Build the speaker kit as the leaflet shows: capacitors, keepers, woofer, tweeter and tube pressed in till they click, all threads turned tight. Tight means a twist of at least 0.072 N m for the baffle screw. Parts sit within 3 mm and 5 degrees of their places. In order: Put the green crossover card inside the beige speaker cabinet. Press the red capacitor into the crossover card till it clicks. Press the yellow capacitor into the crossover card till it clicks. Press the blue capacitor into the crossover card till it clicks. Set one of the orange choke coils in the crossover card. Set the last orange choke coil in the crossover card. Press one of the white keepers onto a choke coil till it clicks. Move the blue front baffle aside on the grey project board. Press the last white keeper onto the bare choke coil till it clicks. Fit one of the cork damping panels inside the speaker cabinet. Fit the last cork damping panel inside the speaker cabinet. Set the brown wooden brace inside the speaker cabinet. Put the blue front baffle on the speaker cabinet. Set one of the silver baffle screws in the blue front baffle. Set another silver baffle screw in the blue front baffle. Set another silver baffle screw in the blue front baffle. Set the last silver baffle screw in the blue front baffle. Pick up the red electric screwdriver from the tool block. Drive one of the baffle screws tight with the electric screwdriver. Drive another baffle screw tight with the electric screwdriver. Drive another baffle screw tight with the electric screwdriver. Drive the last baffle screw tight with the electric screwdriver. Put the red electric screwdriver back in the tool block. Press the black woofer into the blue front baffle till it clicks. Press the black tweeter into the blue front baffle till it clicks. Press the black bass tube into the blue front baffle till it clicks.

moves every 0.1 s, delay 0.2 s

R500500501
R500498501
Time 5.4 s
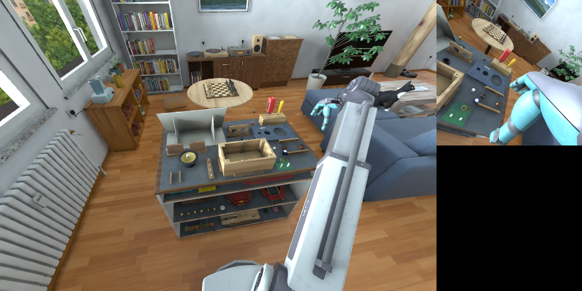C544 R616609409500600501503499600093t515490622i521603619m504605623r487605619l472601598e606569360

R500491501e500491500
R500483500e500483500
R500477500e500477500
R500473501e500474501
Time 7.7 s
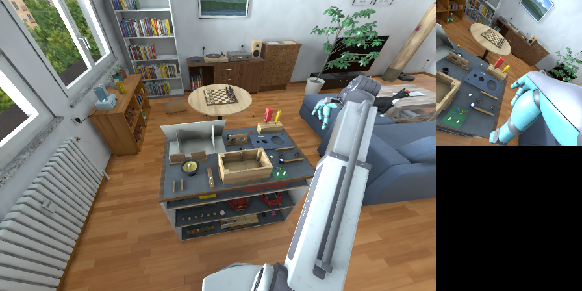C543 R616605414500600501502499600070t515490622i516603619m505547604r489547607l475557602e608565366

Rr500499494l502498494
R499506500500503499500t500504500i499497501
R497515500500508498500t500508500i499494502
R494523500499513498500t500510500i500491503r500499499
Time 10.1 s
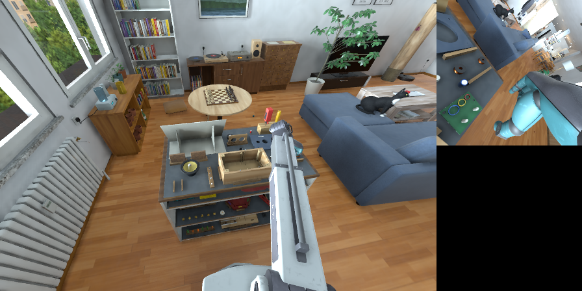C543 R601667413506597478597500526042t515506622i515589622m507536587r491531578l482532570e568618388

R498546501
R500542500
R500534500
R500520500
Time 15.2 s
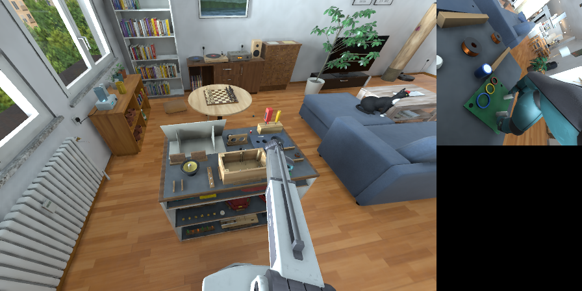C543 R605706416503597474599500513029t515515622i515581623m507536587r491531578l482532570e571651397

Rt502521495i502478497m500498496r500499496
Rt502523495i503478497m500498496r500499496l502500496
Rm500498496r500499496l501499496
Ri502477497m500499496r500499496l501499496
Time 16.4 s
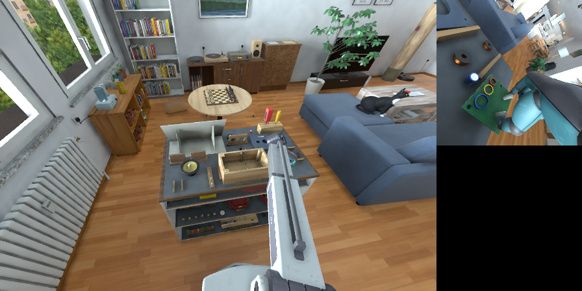C543 R605691416503597474599500513025t515515622i515578623m507532572r492529566l483531557e571641397

R474460502
R461473503501499500500
R452489504502498500500
R449499504502499500500
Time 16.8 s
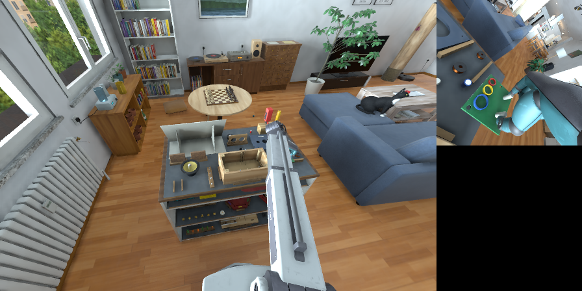C543 R597672417504597476599500513025t515515622i515577623m507533571r492529564l483531556e566624396

R447503504502499501500
R449504505502499501500
R451504504502499501500
R459503503502499501500
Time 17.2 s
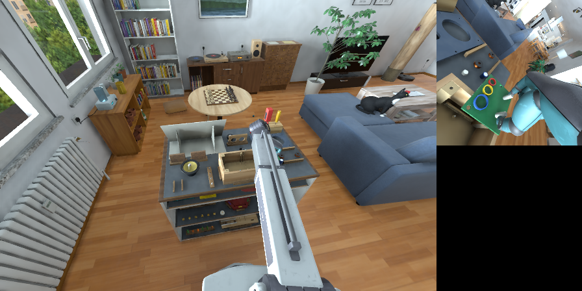C543 R575671418504598479599499516025t515515622i515577623m507533571r492529564l483531556e548621395

R469503503
R482502502501499501500
R493501501
hold
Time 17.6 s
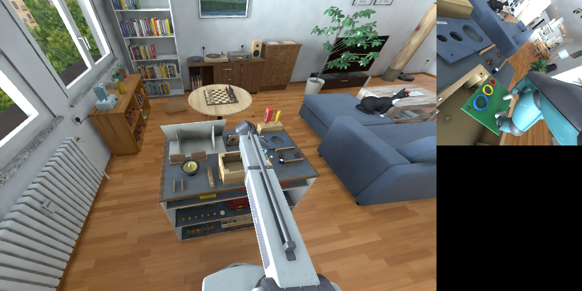C543 R561676413504598481599499516025t515515622i515577623m507533571r492529564l483531556e535626389

hold
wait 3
Rt500523495m500500499
hold
hold
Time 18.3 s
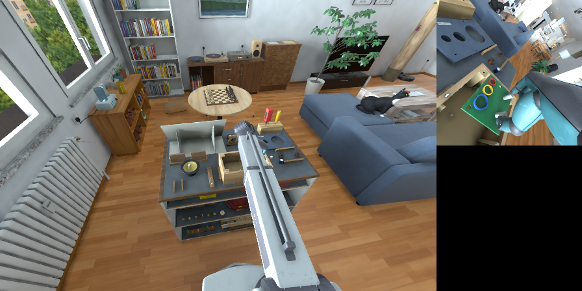C543 R558673419503598482598500517025t515515622i515577623m507533571r492529564l483531556e531623395

R498509499500500501500
R497519497500501501500
R498527497
R500531499
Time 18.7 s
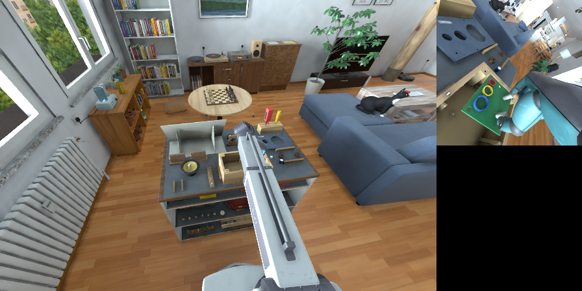C543 R557675419503598482599500517025t513515622i515577623m507533570r492529564l483531556e531624395

R500533500
R501533501
R501529501
R501523500
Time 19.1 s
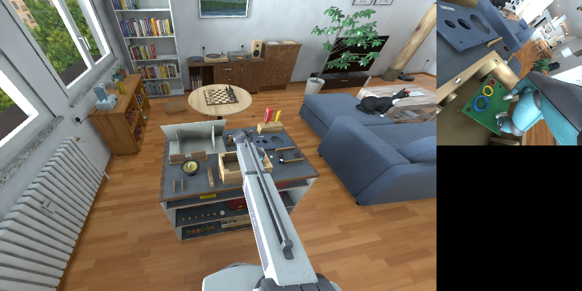C543 R556689418503598482599500516025t513515622i515577623m507533570r492529564l483531556e531635394

R500512500
hold
R501500500
Rt503523495
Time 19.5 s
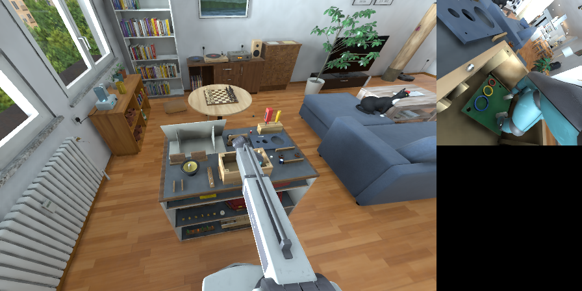C543 R556697418503598482599500516025t513515622i515577623m507533570r492529564l483531556e531643394

hold
hold
hold
hold
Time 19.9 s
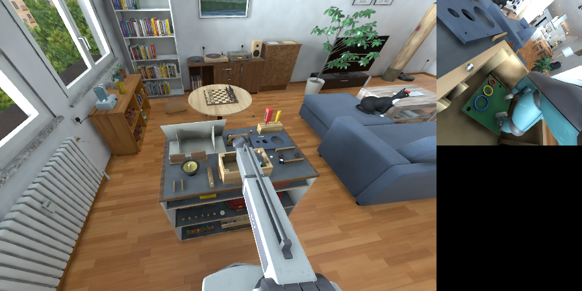C543 R556697418503598482599501516025t514515622i515577623m507533570r492529564l483531556e531643394

hold
R501501501
R502503501
R503504500501501501500
R502505500
R501505500500501500500
R501506501
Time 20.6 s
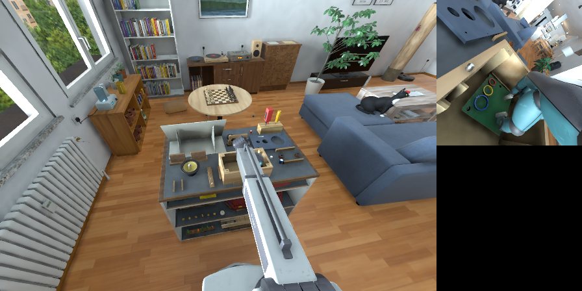C543 R557698418502598482599501516025t514515622i515577623m507533570r492529564l483531556e531644394

R501506501
R501505500
R500505500
R500505501
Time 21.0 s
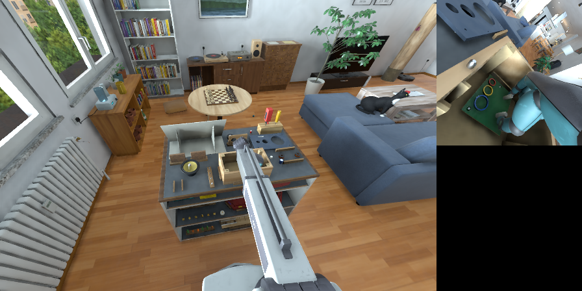C543 R557701418502598482599501515025t514515622i515577623m507533570r492529564l483531556e532646395

R500505501
R501504500
R501500500
hold
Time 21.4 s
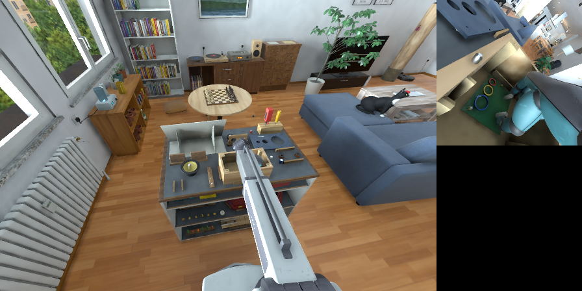C543 R557703418502598482599501515025t514515622i515577623m507533570r492529564l483531556e531648395

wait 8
Rt501512498i501488499r500500499
R501499500t500501500i500501500r500500501
R501498500t500499500r499500500
Rr500500499
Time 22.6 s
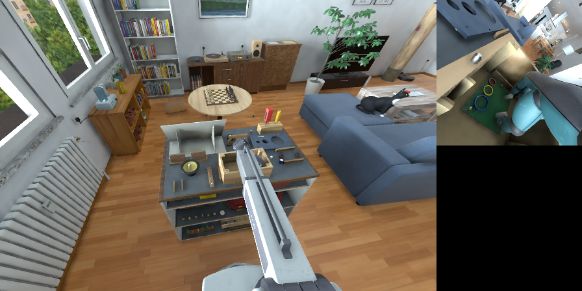C543 R557703418502598482599501515026t514515622i515577623m507533570r492529564l483531556e532648395

R500498501t500499500i501500500r500500499
Ri500501500
Rt500495500i500505500m500500501r500500501l500500501
Rt501492499i500509499m500501508r500500504l500500502
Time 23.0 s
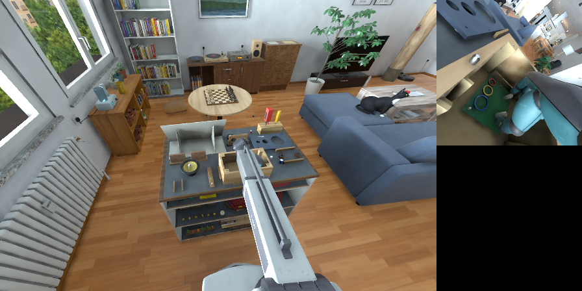C543 R557702418502598482599501515029t514513622i515580623m507533570r492528565l483531556e532647395

Rt501494499i500507499m500501511r499502509l500500508
R501500500t501499500i500503500m500502511l500500508
Rt500502500m499503508r500502507l499502510
Ri500499500m499502506r500501503
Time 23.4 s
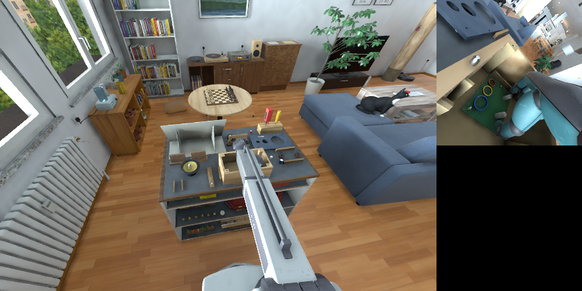C543 R557702418502598482599501515040t515506622i515588622m507533577r492529569l483530559e532647395

R501495501i500491501m500502504r500501503l500502505
R501485501t500504500i500488500
R500474500t500508500i500487500
R500467500t500510500i500490500l500500501
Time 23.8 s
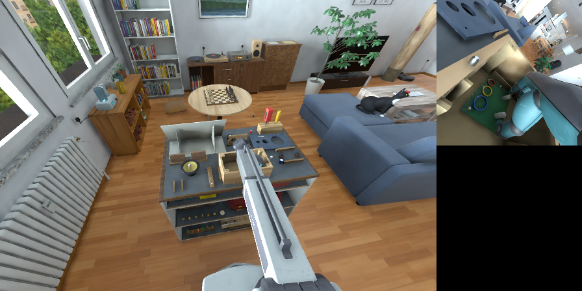C543 R557701418502598482599501515038t515508622i515585623m506536586r491531577l482532569e532646395

R501462500i500496500
R501459500t500506500i500496500
R501460501t500506500
R500464501500500500500t500507500
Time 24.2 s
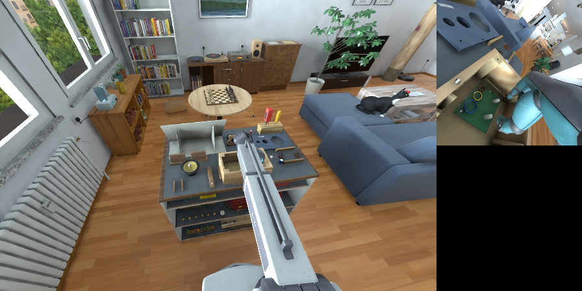C543 R557687418502598483599501515022t515517622i515572623m507536587r491532578l482532570e532635394

R501475500t501509498i502487498m500499499r500499498l501500499
R501489500t500499500i500500501m499500500r500499500l501500501
Rt500500501r499500500
Rt501511497i501492498m500500499r500500499l501500500
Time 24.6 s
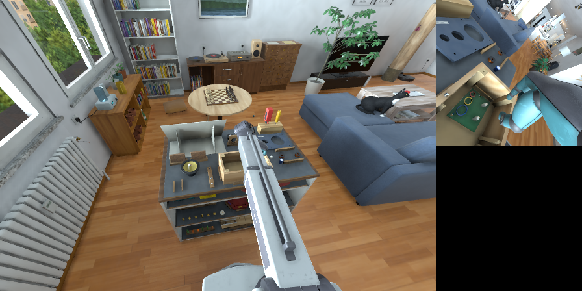C543 R557672418502599483599501515012t515525621i515567623m507536586r491531578l482532570e532622394

Rt500502500i499502500m500500501r500500499l500500501
Ri499504500 B501499500
Ri499508501m500500501 B503494501
Rt500497501 B505487503
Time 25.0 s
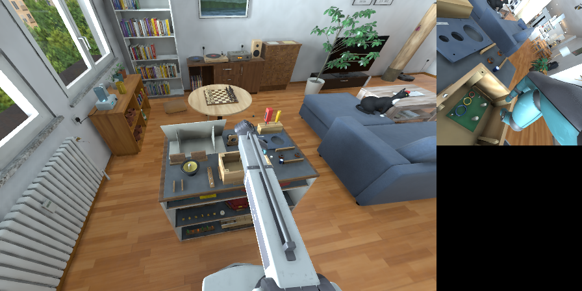C543 R557672418502598483599501515003t516531620i516562622m506536586r491531578l482532570e532622394

B508481504
B512474505
B515468506
B517463508
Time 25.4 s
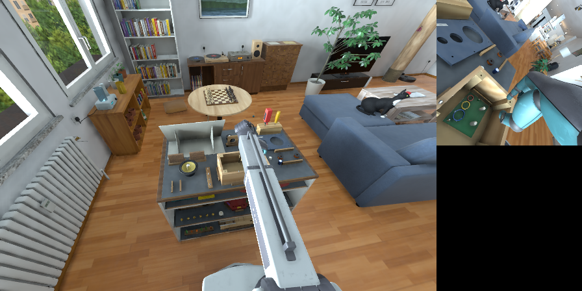C543 R561674413502598483599501515012t515526622i515569623m506536587r491531578l481532571e536624389

B519457509
B522451510
B524447510
B526444511
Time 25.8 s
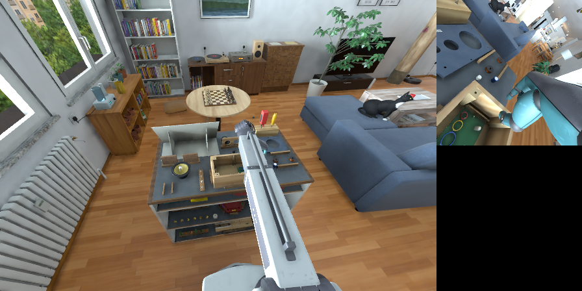C543 R562675414502598483599501515013t515525622i515569623m506536587r491531578l481532571e538625389

B527440512
B529437513
B529436513
B530435513
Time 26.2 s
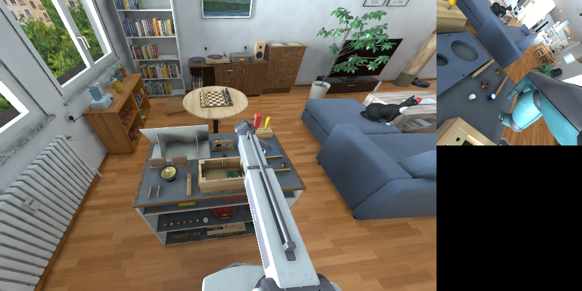C544 R563676414502598483599501517013t515525622i515569623m506536587r491531578l481532571e538626390

B530434513
B531433513
B530434513
B529436513
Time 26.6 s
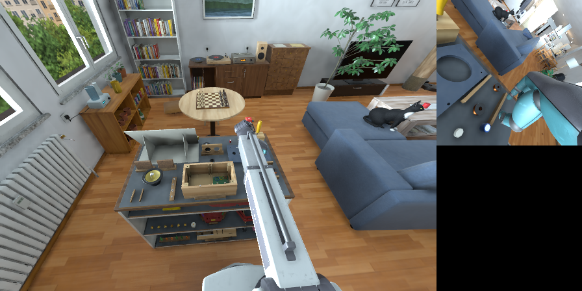C543 R558672414502598483599501515013t515525622i515569623m506536587r491531578l481532571e536622391

B528438513
B527441512
B526444511
B524449510
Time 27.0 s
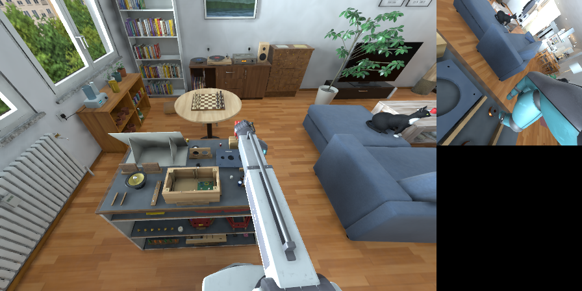C543 R563673418502598483599501516013t515525622i515569623m506536587r491531578l481532571e537623393

B522453510
B519458509
B516463507
B513469506
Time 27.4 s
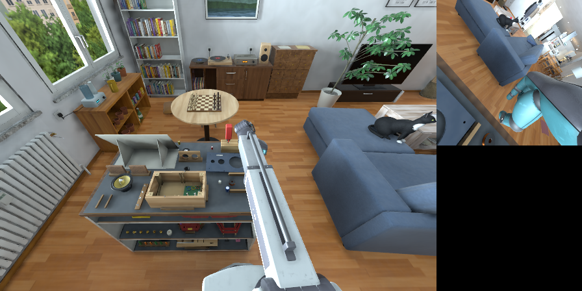C543 R559673416502598483599501516013t515525622i515569623m506536587r491531578l481532571e533623392

B511476505
B508483504
B505489502
hold
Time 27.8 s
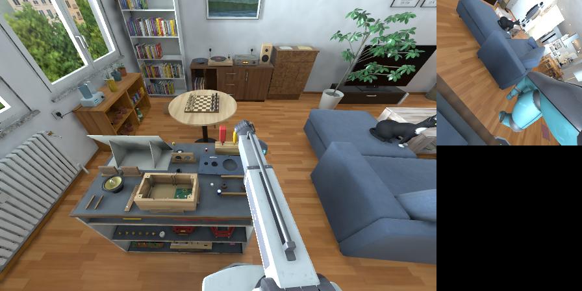C543 R561674415502598483599501515013t515525622i515569623m506536587r491531578l481532571e535624390

hold
hold
hold
hold
